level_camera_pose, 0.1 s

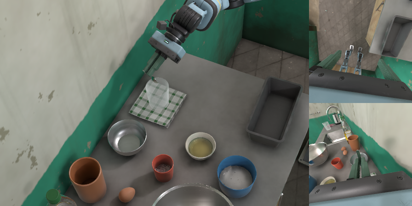R -118 1272 1033, -64 40 -66, -73 -5 68, 7. L 512 1221 944, 0 100 0, -89 0 46, 110. Camera 1501, -6 81 58, 100 8 0
R471818508436540434427495568007 L628805486500600500411500546110

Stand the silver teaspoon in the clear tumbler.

R471820509436540434427495568000
